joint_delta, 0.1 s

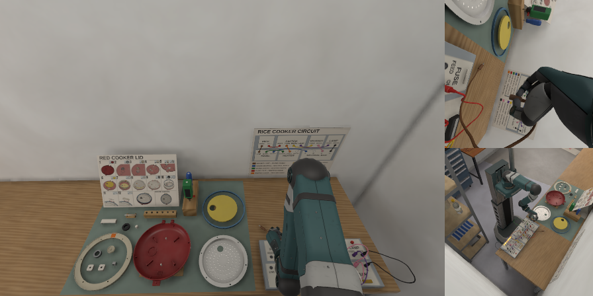R joints 0 72 139 -102 -66, 452 -28 178, 66 -55 -50, 68 72 11, 1, tips 18 33 107, 19 54 109, 7 45 64. Torso joints 856. Base. Camera 24 182 1015, 74 8 -66, 10 -99 0

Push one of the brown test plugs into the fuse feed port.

R470554483502463499t502520487i505480483m500500500 B500500500
